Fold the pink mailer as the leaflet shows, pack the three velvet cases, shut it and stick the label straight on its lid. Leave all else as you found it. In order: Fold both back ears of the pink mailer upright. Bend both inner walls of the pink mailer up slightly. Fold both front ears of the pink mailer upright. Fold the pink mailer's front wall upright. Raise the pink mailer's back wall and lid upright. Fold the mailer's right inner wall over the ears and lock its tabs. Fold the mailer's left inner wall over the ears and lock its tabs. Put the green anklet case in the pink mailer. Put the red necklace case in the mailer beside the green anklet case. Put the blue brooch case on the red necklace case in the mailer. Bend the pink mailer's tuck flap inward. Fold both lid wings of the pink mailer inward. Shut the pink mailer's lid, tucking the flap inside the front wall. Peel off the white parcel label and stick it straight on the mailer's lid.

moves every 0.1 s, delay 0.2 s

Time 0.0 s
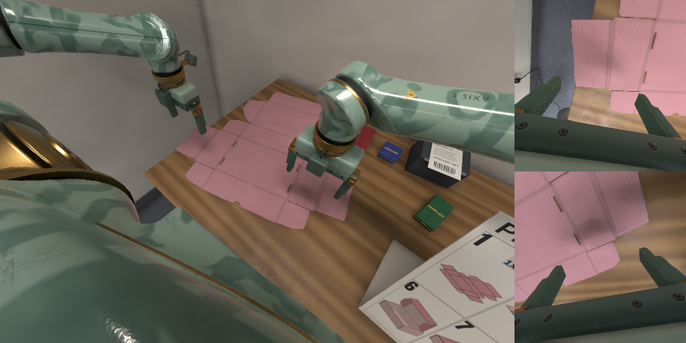C557 R533599306500600500579500439110e588532261 L452602360499600500579500439110e395526321 E536557

hold
R500497499 L500497499
R500491499e497485498 L500491499e501486500
R500484499e494473496 L500484499e502476499
R499478499501500500500e493468495 L499478499e502470499
R499474499e493467494 L499474499e503466498
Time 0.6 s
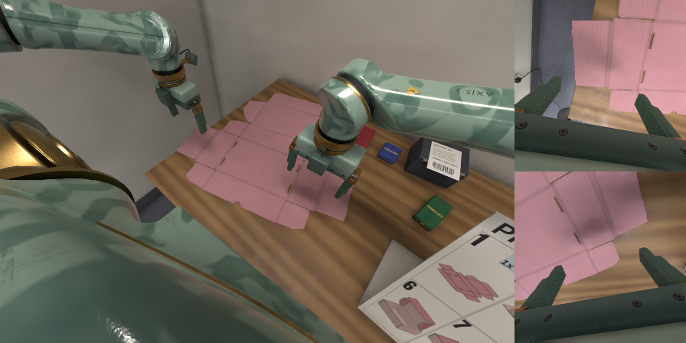C557 R534599307500600500579500439110e588531261 L452601360499600500579500439110e395526321 E536557

R500473500e493468494 L500474499e503465498
R500476500e494472495 L500476499e504467498
R500482499e495478496 L500481500e503474499
R500483500e495480496 L500483500e503476499
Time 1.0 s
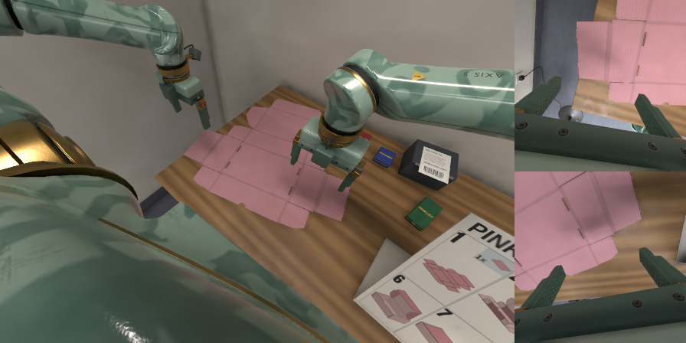C557 R536597310500600500579500439110e588526262 L455600363499600500579501439110e399521324 E536557

R500482500e495480497 L500483500e503475499
R500483499e496481497 L500483499e503476500
R500481499e495478496 L500480499e504472499
R500481500e495478497 L500481500e505472499
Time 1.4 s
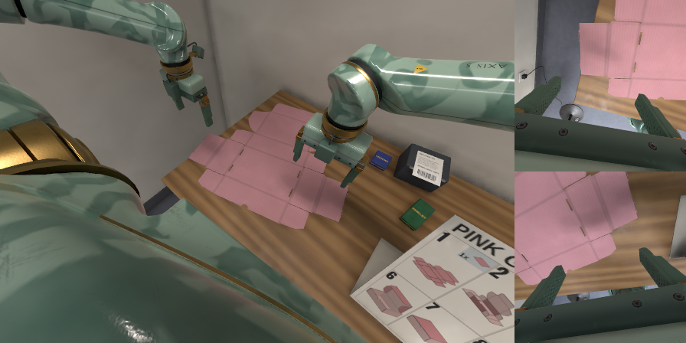C557 R537597312500600500579500439110e587524262 L456600366499600500579501439110e403517326 E536557

R500483500e496481497 L500483500e504476500
R501482500e496480497 L500482500e505474500
R501484500e495480498 L500484500e506474501
R500491499e495485499 L500491499e506480502
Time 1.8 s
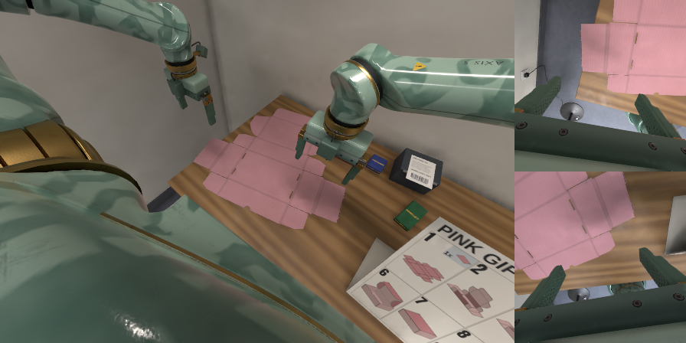C557 R539598315500600500579500439110e587524263 L458600368499600500579501439110e407514328 E536557

Le504489501
hold
hold
R500498500500500500500
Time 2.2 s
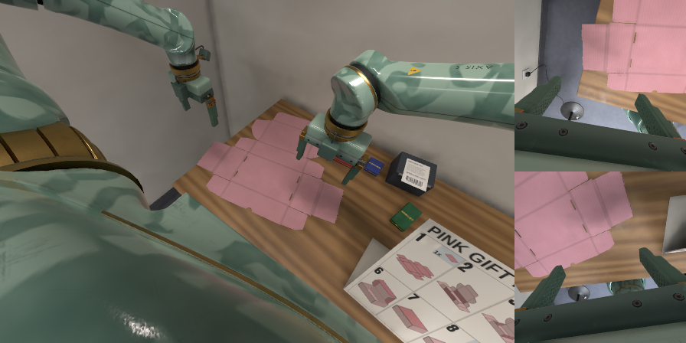C557 R540600316499600500579500439110e586523264 L459603369499600500579501439110e411511330 E537557

R500498499
E496500
E476500
E445501
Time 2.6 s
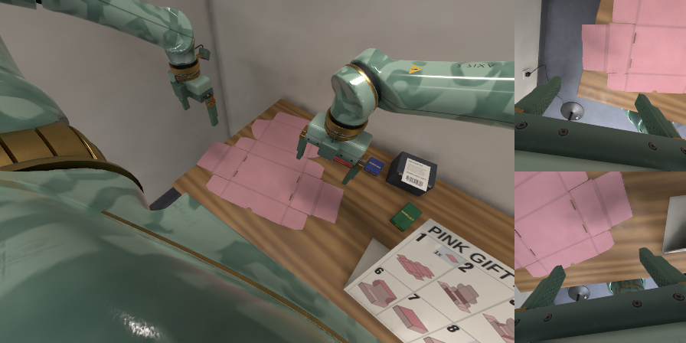C557 R540600316499600500579500439110e586523264 L459603369499600500579501439110e410511330 E536557

E413502
E393503
E392502
E410502
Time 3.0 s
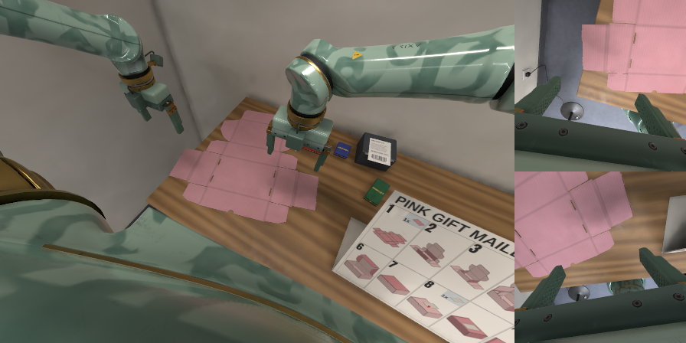C557 R518600323500600500592500461110e576523284 L426602355499600500592501461110e389511305 E522557

E444501
hold
hold
hold
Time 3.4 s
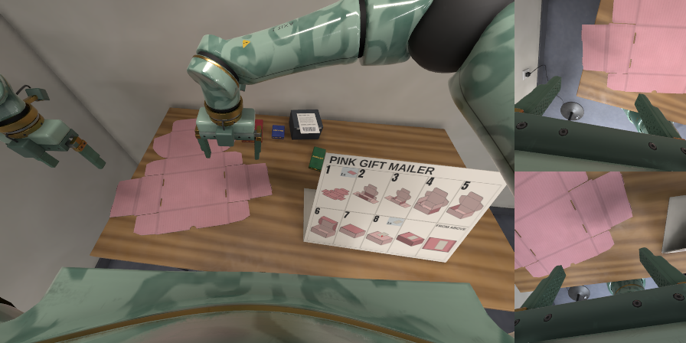C557 R485600324500600500600500496110e553523308 L388602320499600500600501496110e371511260 E501557

hold
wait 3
B502506504
B506517510
B509528515
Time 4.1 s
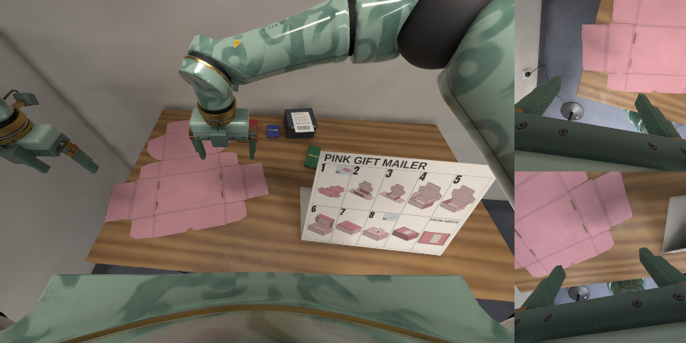C557 R483600324500600500600500498110e551523309 L386602318499600500600501498110e370511258 E500557

B512538521
B514545526
B515549528
B516552529
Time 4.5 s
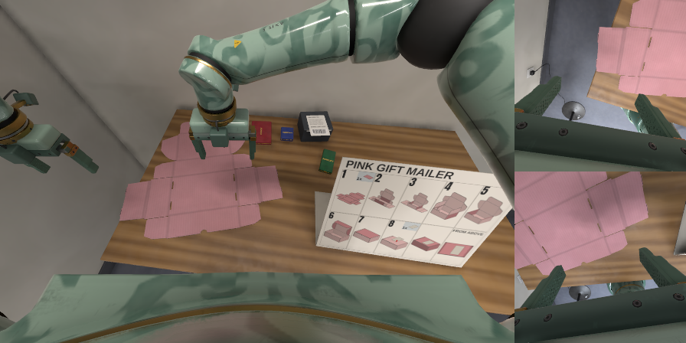C557 R483600324500600500600500498110e548523310 L386602318499600500600501498110e367511257 E500557

B516551529
B515548527
L501499499 B513542523
R502499499500500500500 B510532518
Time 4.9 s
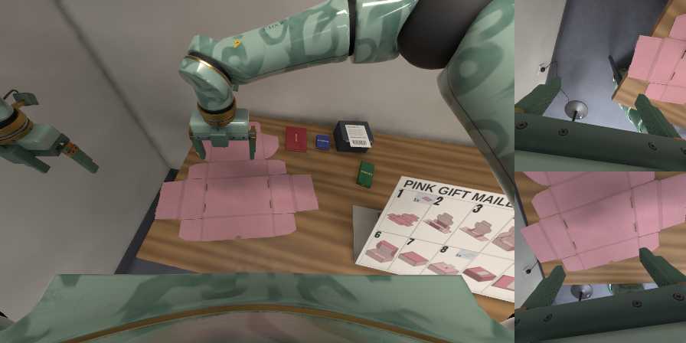C557 R483600323500600500600500498110e551523308 L386602318499600500600501498110e370511258 E500557

B506521512
B503510506
hold
hold
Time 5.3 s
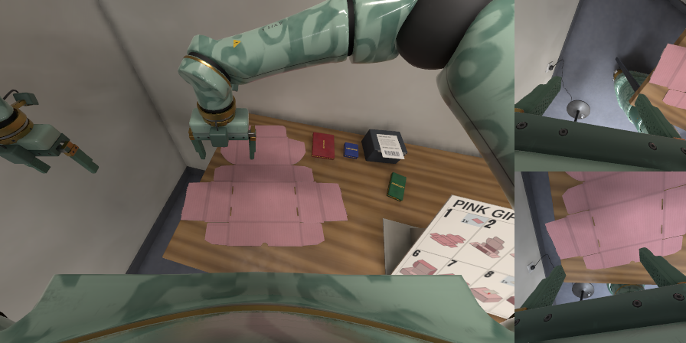C557 R484600323500600499600500498110e552522308 L387603318500600500600500498110e371511258 E500557

hold
hold
hold
hold
